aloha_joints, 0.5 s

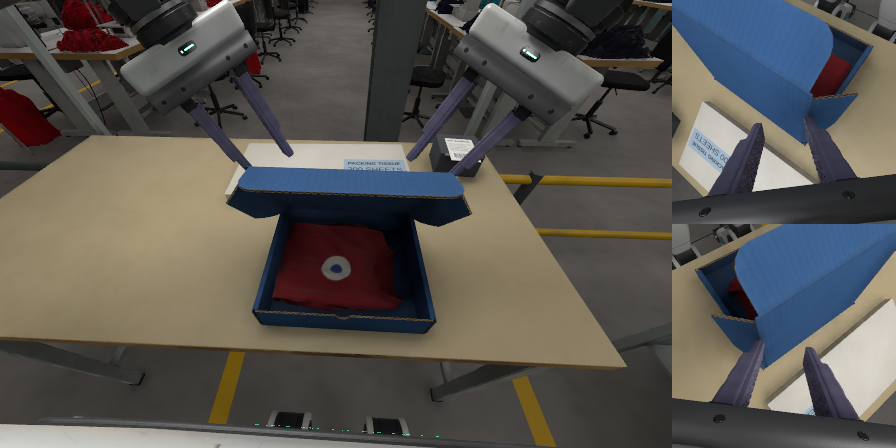R joints 108 45 -82 98 -63 88 -84, 453 -122 1051, 4 39 -92, 62 72 33, 50. L joints 111 45 -87 98 -61 85 -85, 453 121 1052, 4 -39 -92, -61 72 -33, 50. Torso joints 292. Base. Head 3 49. Camera 148 4 1259, 66 3 -75, 5 -100 0
[1.943, 0.794, -1.513, 1.713, -1.067, 1.490, -1.483, 0.39, 1.878, 0.791, -1.428, 1.713, -1.107, 1.534, -1.461, 0.39, 0.292, 0.000, 0.000, 0.000, 0.050, 0.850]

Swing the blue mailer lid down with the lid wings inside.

[1.942, 0.788, -1.513, 1.695, -1.068, 1.495, -1.493, 0.39, 1.878, 0.784, -1.427, 1.694, -1.109, 1.539, -1.470, 0.39, 0.292, 0.000, 0.000, 0.000, 0.052, 0.850]
